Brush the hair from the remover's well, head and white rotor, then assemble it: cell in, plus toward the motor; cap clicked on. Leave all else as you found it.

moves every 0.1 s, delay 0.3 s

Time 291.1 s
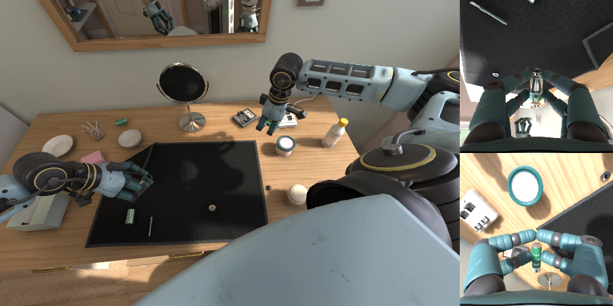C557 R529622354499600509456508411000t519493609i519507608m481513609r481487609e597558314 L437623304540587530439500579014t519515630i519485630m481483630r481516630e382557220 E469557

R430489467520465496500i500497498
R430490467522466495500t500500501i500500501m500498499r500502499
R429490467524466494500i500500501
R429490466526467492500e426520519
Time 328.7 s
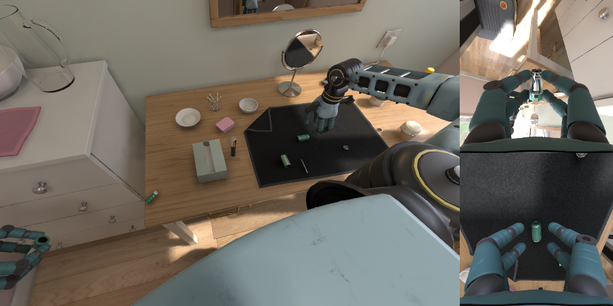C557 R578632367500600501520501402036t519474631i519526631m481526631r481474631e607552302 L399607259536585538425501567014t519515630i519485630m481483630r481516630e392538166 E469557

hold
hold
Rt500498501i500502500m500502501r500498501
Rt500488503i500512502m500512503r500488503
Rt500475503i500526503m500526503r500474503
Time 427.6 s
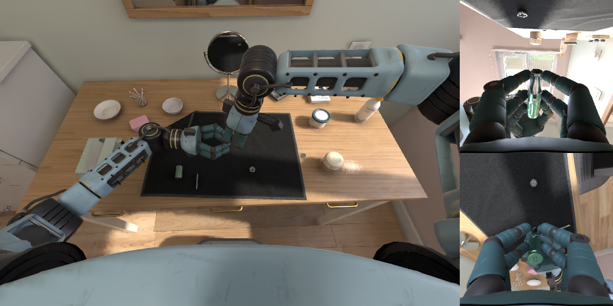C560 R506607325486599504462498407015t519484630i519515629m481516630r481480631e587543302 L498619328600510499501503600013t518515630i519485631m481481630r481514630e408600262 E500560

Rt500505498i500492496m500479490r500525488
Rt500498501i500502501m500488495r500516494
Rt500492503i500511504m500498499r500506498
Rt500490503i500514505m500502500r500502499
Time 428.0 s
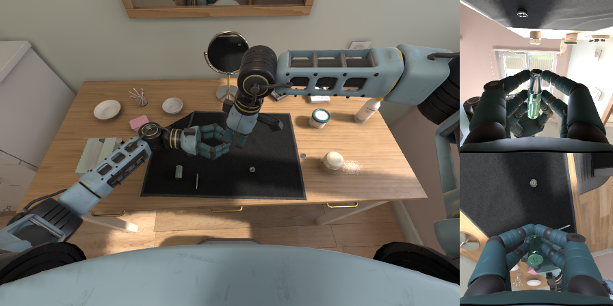C560 R506607325486599504462498408000t519492626i519503624m481514629r481482630e587543302 L498619328600510499501503600014t518515630i519486630m481481630r481514630e408600262 E500560

Rt500496502i500507503m500496499r500507498
Rt500508497i500490495m500484493r500520492
Rt500517493i500477488m500474487r500530485
Rm500475487
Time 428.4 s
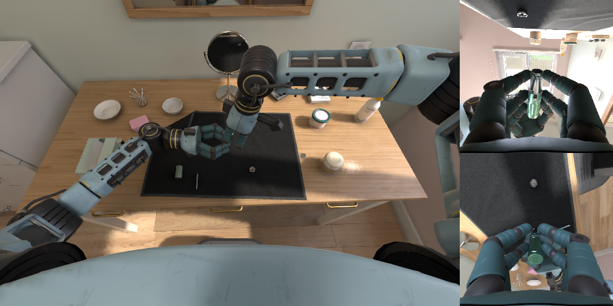C560 R506607325486599504462498408014t519484629i519514629m481516629r481481631e587543302 L498619328600510499501503600014t519516630i519486630m481481630r481514630e408600262 E500560

Rt500507496i500488493
Rt500501499i500497499m500484493r500521491
Rt500495502i500506503m500493498r500511496
Rt500489504i500515506m500502501r500502500
hold
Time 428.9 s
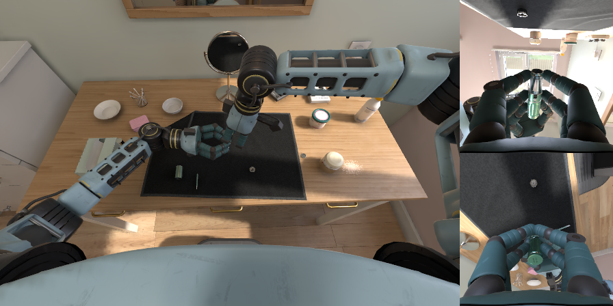C560 R506607325486599504462498408000t519492626i519503624m481514629r481482630e587543302 L498619328600510499501503600014t519516630i519486630m481482630r481514630e408600262 E500560

Rt500502499i500499499m500490496r500514495
Rt500514494i500482491m500478490r500526488
Rt500517492i500476487m500475486r500530484 Lt500484494
Rt500511495i500483491r500529485
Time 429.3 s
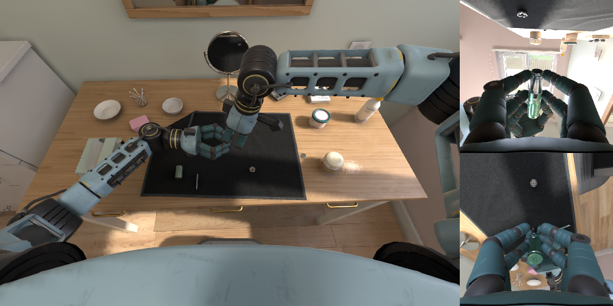C560 R506607325486599504462498408015t519483630i519515629m481515630r481481631e587543302 L498619328600510499501503600014t519516630i519486630m481482630r481514630e408600262 E500560

Rt500504498i500492496m500480489r500525488
Rt500498501i500501501m500489495r500516494
Rt500492503i500511504m500499499r500506498
Rt500490504i500514505m500503501r500502499
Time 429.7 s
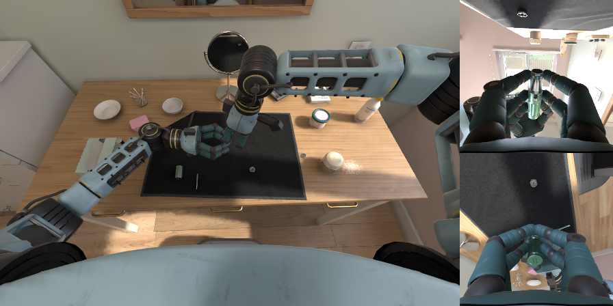C560 R506607325486599504462498408000t519493626i519503624m481513629r481482630e587543302 L498619328600509499501503600013t519516630i519486630m481482630r481515630e408600262 E500560

Rt500495502i500507503m500497499r500507498
Rt500507497i500490495m500484493r500520492
Rt500517492i500477487m500474486r500530485
Ri500479489m500476487
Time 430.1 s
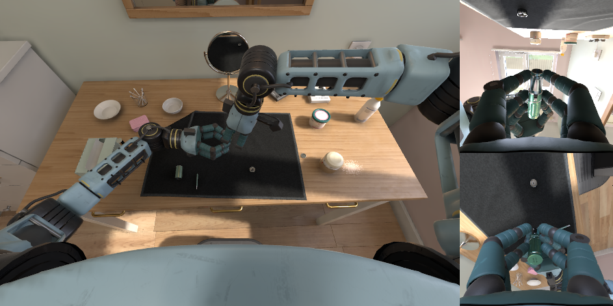C560 R506607325486599504462498408013t519484629i519513628m481516629r481481630e587543302 L498619328600510499501503600013t519516630i519486630m481482630r481515630e408600262 E500560

Rt500507497i500488494
Rt500501500i500497499m500485493r500520491
Rt500495502i500506503m500495498r500510496
Rt500489504i500515506m500504502r500501500
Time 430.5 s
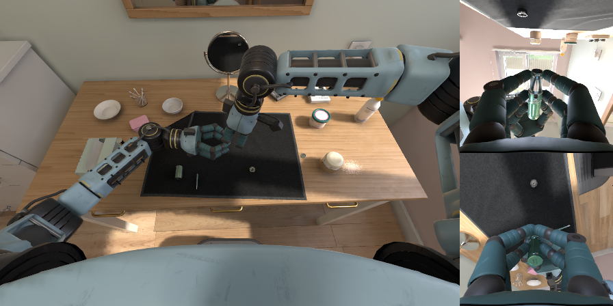C560 R506607325486599504462498408000t519492626i519503624m481512628r481483630e587543302 L498619328600509499501503600014t519516631i519486630m481482630r481515630e408600262 E500560

Ri500514505r500501500
Rt500502499i500499499m500492497r500513495
Rt500514494i500482491m500479490r500525489
Rt500517492i500476487m500475486r500529485
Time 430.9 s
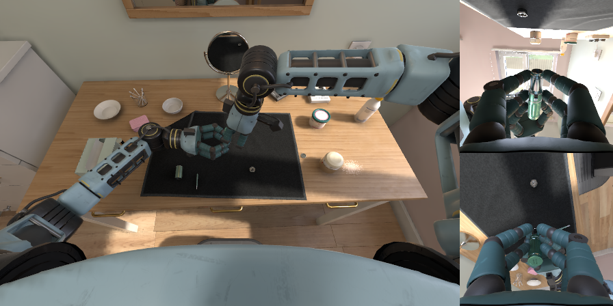C560 R506607325486599504462498407015t519483630i519514629m481515630r481481631e587543302 L498619328600509499501503600013t519516631i519486630m481482630r481515630e408600262 E500560

Rt500511495i500483491m500477488
Rt500504498i500492496m500481490r500524488
Rt500498501i500502501m500491496r500515494
Rt500492504i500511505m500501500r500505499 Lt500483492i500525486m500532482
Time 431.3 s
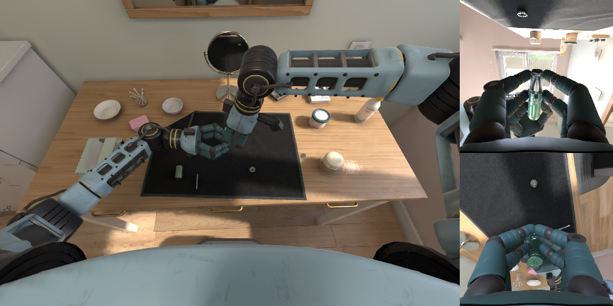C560 R506607325486599504462498408000t519492626i519503624m481512628r481483630e587543302 L498619328600509499501503600013t519516631i519486630m481482629r481515630e408600262 E500560

Rt500490504i500514505m500504501r500501500
Rt500495502i500507503m500498500r500506498
Rt500507497i500490495m500486494r500519492
Rt500517492i500477487m500475487r500529485
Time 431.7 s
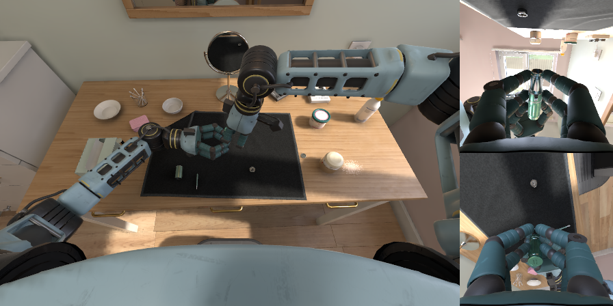C560 R506607325486599504462498407010t519485629i519511628m481514629r481482630e587543302 L498619328600509499501503600013t519516630i519486630m481482629r481515630e408600262 E500560

Ri500479489
Rt500508497i500488494m500478488
Rt500501500i500497500m500486494r500519492
Rt500495502i500506503m500496498r500510496
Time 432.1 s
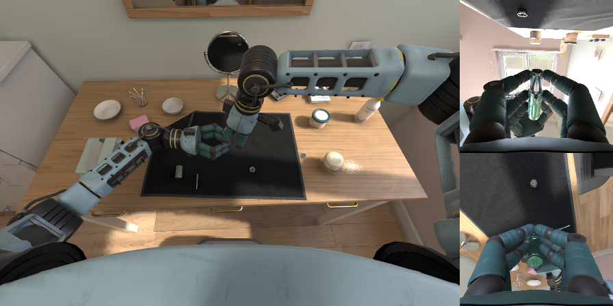C560 R506607325486599504462498408000t519492626i519503624m481511628r481483630e587543302 L498619328600509499501503600013t519516630i519486630m481482629r481515630e408600262 E500560

Rt500489504i500515505m500505501r500501500
Rt500491503r500501500
Rt500502499i500498499m500491496r500514495
R500500498500501500500t500514494i500481491m500479490r500526488
R499500497499507500500t500517492i500476487m500476487r500529485
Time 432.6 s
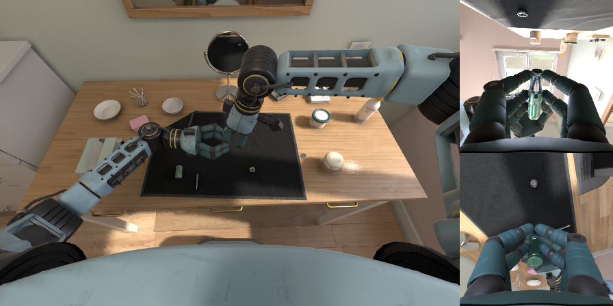C560 R506607325486599504462498407010t519485629i519511628m481514629r481482630e587543302 L498619328600509499501503600013t519516630i519486630m481482629r481515630e408600262 E500560

R498499496498513501500t500511495i500484491m500478488
R497499496498518501500t500505498i500493496m500482491r500524488
R497499496497520501500t500498501i500502501m500494498r500511496 Li500526486m500531483r500471485
R497499497497521501500t500495503i500507504m500508504r500496502 Lm500529485
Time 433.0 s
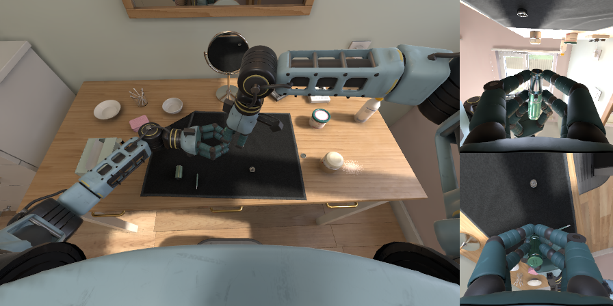C560 R506607325486599504460498408000t519492626i519503624m481512628r481484630e587543302 L498619328600509499501503600013t519516630i519486630m481482629r481515630e408600262 E500560

R497499497497522501500t500493504i500511505m500512506r500492504
R496499497497522501500t500498502i500504503m500508504r500496502e497496501
R497499498497521501500t500509497i500489495m500492496r500510495
R498499499498515501500t500517491i500476487m500478487r500522487
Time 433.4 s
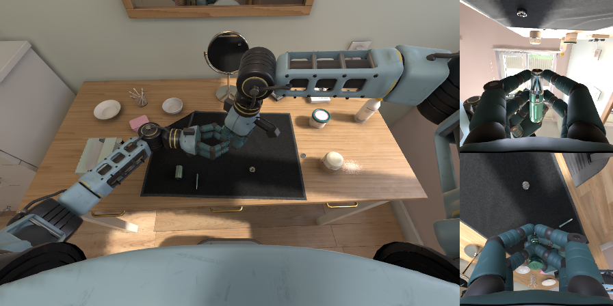C560 R505607323486599504439494421002t519489628i519507626m481505626r481492627e586543303 L497619329600509499501503600013t519516630i519486630m481484628r481517631e408600262 E500560

Rt500515493m500479488
Rt500509496i500487493m500487493r500515492 Lm500527486r500468483
Rt500503499i500496498m500496498r500505498
Rt500494504i500508505m500509505r500492505
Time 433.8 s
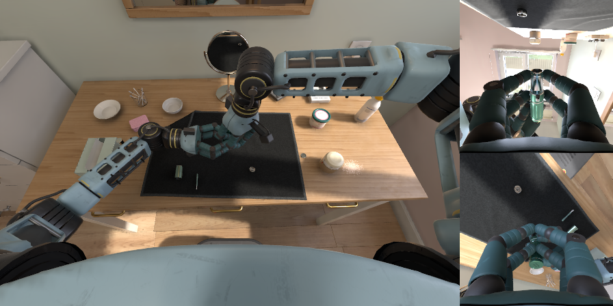C560 R504607323486599504424492435000t519493627i519504625m481504626r481494626e586542303 L498619329600509499501504600013t519516630i519486630m481485628r481518631e408600262 E500560

Rt500495504m500513505
R500500500t500497503i500506504r500494504 Lt499483492m500526487
Rt500489501i500513502m500512502r500487502
Rt500485500i500516501m500512501r500482501
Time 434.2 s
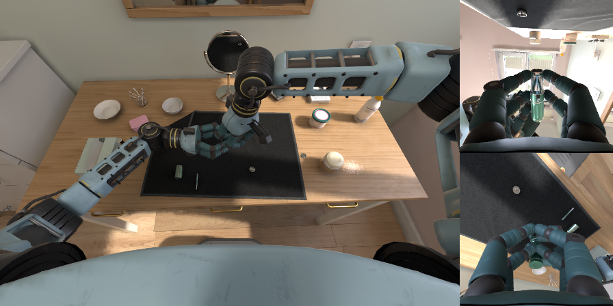C560 R504607323486599504423491437000t519492628i519505627m481506627r481493627e586541303 L498619329600509499501504600013t519516630i519486630m481485628r481518631e408600262 E500560

Rt500488500r500482500 Lr500467482
Rr500491500
Ri500503500m500502500r500499500
Rr500503500 Lm501529485r500469482
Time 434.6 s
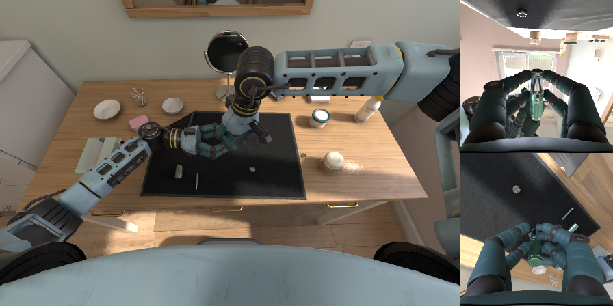C560 R504607323486599504423491437022t519480631i519518631m481521631r481479631e585541303 L498619328600510499501504600013t519516630i519486630m481484629r481517631e408600262 E500560

Rr500504500
Rm500499500
Rt500501500i500499500
hold
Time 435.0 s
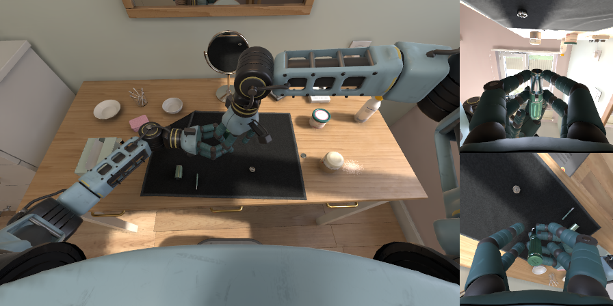C560 R504607323486599504423491437035t519474631i519526631m481526631r481474631e585542303 L498619328600510499501503600013t519516630i519486630m481483629r481516631e408600262 E500560

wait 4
R499499503499492498500t500503499i500497499m500496499r500505499
R499499507499483496500t500506498i500492498m500491497r500510497
R499499509500474496500t500502499i500498499m500497499r500503499
R501499507502471497500t500499501i500501501m500502501r500498501
R502499503502478499500t500497501
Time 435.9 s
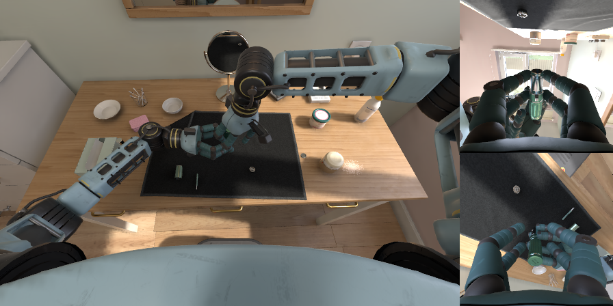C560 R504607324487599503425492434030t519477631i519523630m481524631r481476631e584542303 L498619328600510499501503600013t519516630i519486630m481483629r481516631e408600262 E500560

hold
Rm500501500r500499500
R500499499500499500500
hold
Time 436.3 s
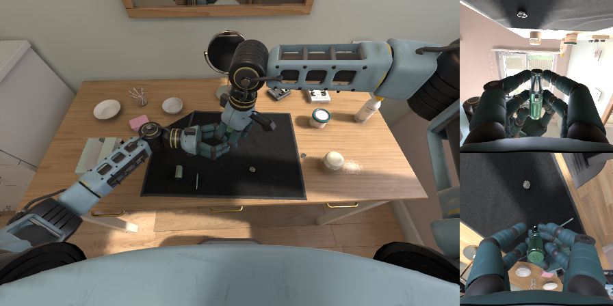C560 R504607326490599500447495415030t519477631i519523631m481523631r481477631e583542304 L498619328600510499501503600013t519516630i519486630m481483629r481516631e408600262 E500560

Li501526486m501529486r501469482
hold
R501500499
hold
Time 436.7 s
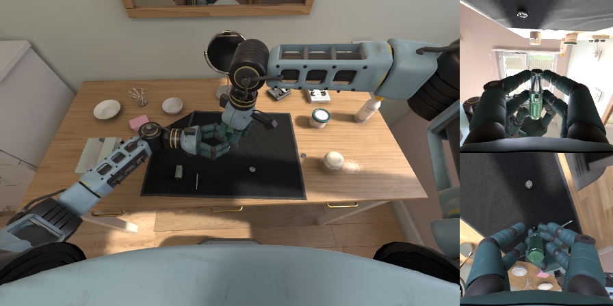C560 R504606326490599500449495414031t519476631i519523631m481523631r481477631e582542304 L498619328600510499501503600013t519516630i519486630m481483629r481516631e408600262 E500560

hold
R501500499
hold
hold
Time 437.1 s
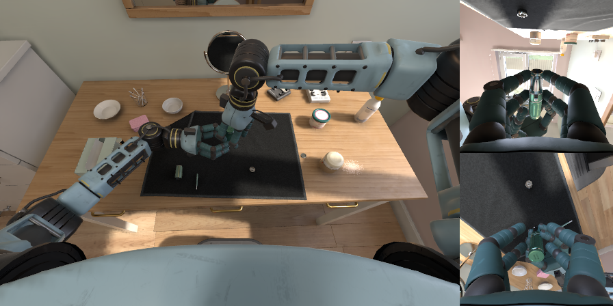C560 R504607326490599500449495414031t519476631i519523631m481523631r481477631e583542304 L498619328600510499501503600013t519515630i519486630m481483630r481516630e408600262 E500560

R501500499501500500500
R501500498502500500500t500505500i500495500m500495500r500505500
hold
Rt500505500i500495500r500505500
Rt500501500i500498500m500499500r500502500
Rt500505498i500491497m500491497r500509497
Rt500512495i500482492m500481492r500519492
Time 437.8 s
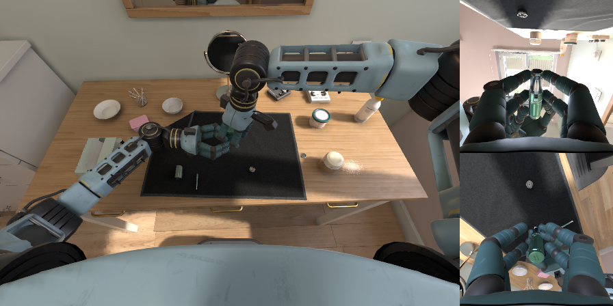C560 R504607326490599502449496414024t519480631i519520631m481520631r481480631e583542304 L498619328600510499501503600013t519515630i519486630m481483630r481516630e408600262 E500560

Rt500517493i500475488m500473488r500527487
Rt500511495i500482491m500475489r500525488
Rt500502499i500495498m500480492r500520491
Rt500496502i500505503m500490497r500510497
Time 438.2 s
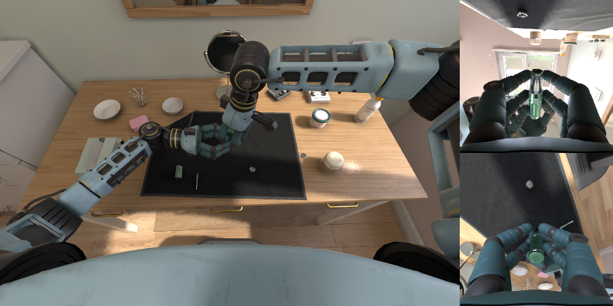C560 R504607326490599502449496414001t519490628i519507627m481517630r481483630e583542304 L498619328600510499501503600013t519515630i519486630m481483630r481516630e408600262 E500560

Rt500491503i500512504m500498499r500503499
Rt500492503i500511504r500503499
Rt500502499i500497499m500486495r500514495
Rt500514494i500481491m500474488r500526488
Rt500517492i500477487m500470485r500530484
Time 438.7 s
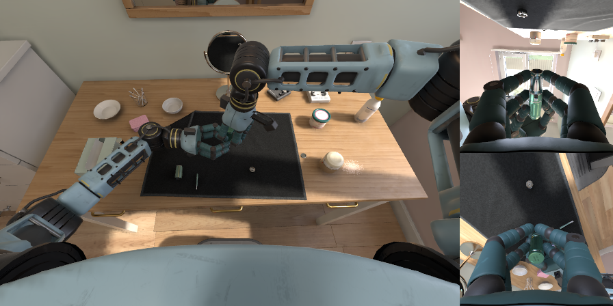C560 R504607326490599502449496414003t519488629i519507627m481518631r481482631e583542304 L498619328600510499501503600013t519515630i519486630m481483630r481516630e408600262 E500560

Rt500511495i500484490m500471485
Rt500503499i500495497m500479491r500521490
Rt500496502i500504502m500489496r500512496
Rt500490503i500513504m500498499r500502499
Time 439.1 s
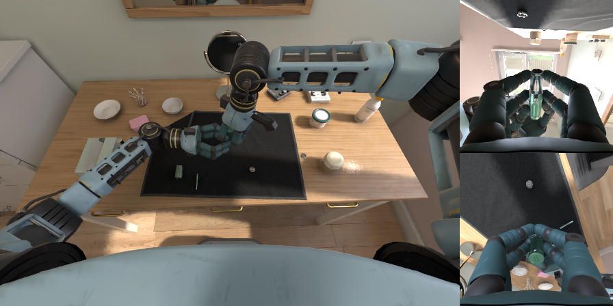C560 R504607326490599502449496414000t519492627i519503625m481517630r481483630e583542304 L498619328600510499501503600013t519515630i519486630m481483630r481516630e408600262 E500560

Rt500491503i500512504 Li501526486m501530485r501469482
Rt500501499i500498499m500486495r500514495
Rt500513494i500482491m500475488r500526488
Rt500517492i500477487m500470485r500530484
Rt500511495i500484491m500471485r500529485
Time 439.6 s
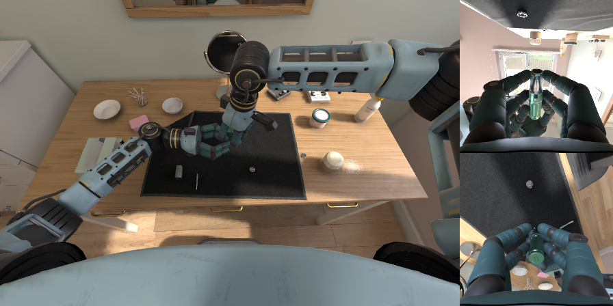C560 R504607326490599502449496414012t519484629i519512628m481518630r481482631e583542304 L498619328600510499501503600013t519515630i519486630m481483630r481516630e408600262 E500560

Rt500502500i500496498m500479491r500521491
Rt500496502i500505502m500489496r500511496
Rt500490504i500514505m500498500r500502499
hold
Rt500502500i500498500m500486495r500514495
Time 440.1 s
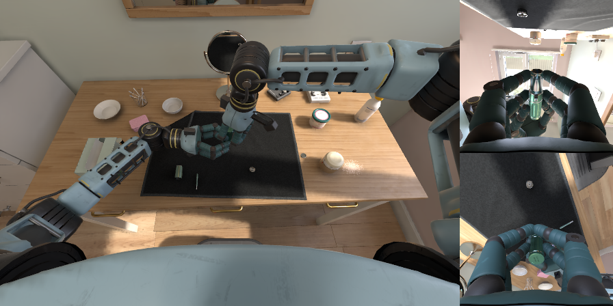C560 R504607326490599502449496414000t519491626i519503625m481517630r481484630e583542304 L498619328600510499501503600013t519515630i519486630m481483630r481516630e408600262 E500560

Rt500514494i500482491m500475488r500526488
Rt500517492i500476487m500470484r500530484
Ri500483491m500471485r500529485
Rt500505497i500491495m500475487r500525487
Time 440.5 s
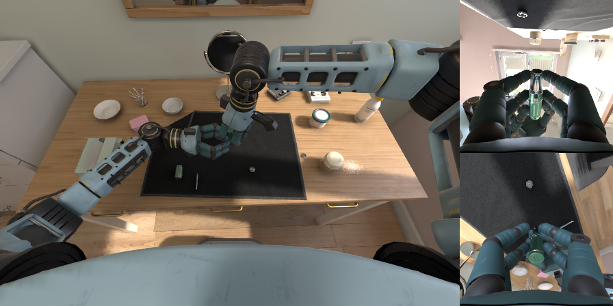C560 R504607326490599502449496414013t519484630i519513629m481518631r481482631e583542304 L498619328600510499501503600013t519515630i519486630m481483630r481516630e408600262 E500560

Rt500498500i500501500m500484493r500516493
Rt500492503i500510504m500494498r500506498 Lt499484493i501526486m501529485r501469481
Rt500490504i500514505m500498500r500502500
Rt500496502i500507503m500493498r500507498
Rt500508497i500490496m500480492r500520492
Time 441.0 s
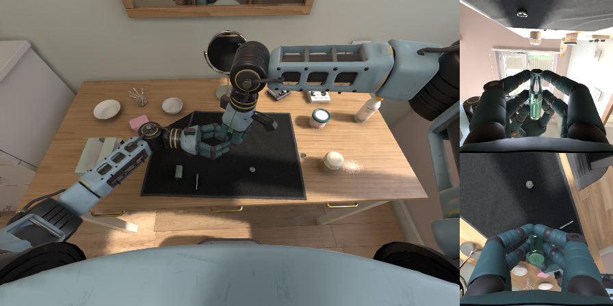C560 R505607326490599502449496414000t519490627i519504625m481517630r481483630e583542304 L498619328600510499501503600013t519515630i519486630m481483630r481516630e408600262 E500560

Rt500517492i500476487m500470484r500530484
Ri500479488
Rt500508497i500488493m500471485
Rt500502500i500496498m500479491r500520491
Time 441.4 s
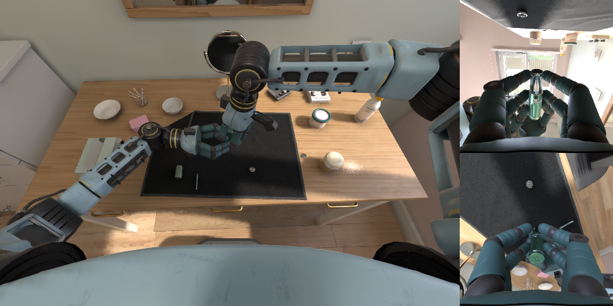C560 R505607326490599502449496414000t519492627i519504625m481517630r481484630e583542304 L498619328600510499501503600013t518515630i519486630m481483630r481515630e408600262 E500560

Rt500495502i500505502m500489496r500511496
Rt500490503i500514505m500498499r500501499
Rt500491503r500502499
Rt500502499i500499499m500486495r500513495
Rt500513494i500482491m500474488r500525488
Rt500517492i500476487m500470485r500529485
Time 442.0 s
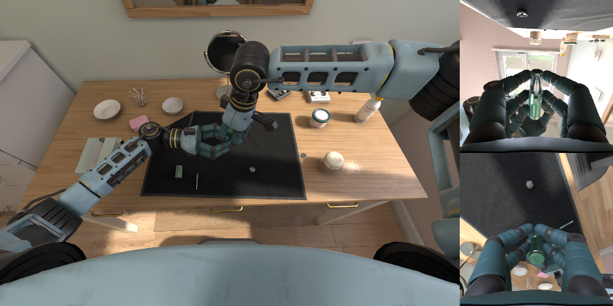C560 R505607326490599502449496414004t519487628i519507626m481518630r481483631e583542304 L498619328600510499501503600013t518515630i519486630m481483630r481515630e408600262 E500560

Rt500511495i500483491
Rt500505498i500492496m500475488r500525488
Rt500499501i500501501m500484494r500516494
Rt500492503i500510504m500494498r500506498
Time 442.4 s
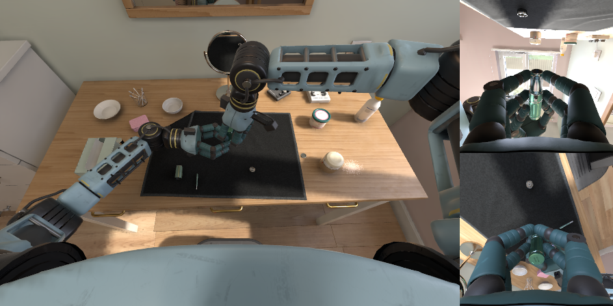C560 R505607326490599502449496414000t519492626i519503624m481517630r481484630e583542304 L498619328600510499501503600013t518515630i519486630m481483630r481515630e408600262 E500560

Rt500490504i500514505m500498499r500502499
Rt500495502i500507503m500493498r500507498
Rt500508497i500490496m500480492r500519492
Rt500517492i500476487m500470485r500529485
Ri500479488
Rt500508496i500488492r500528485
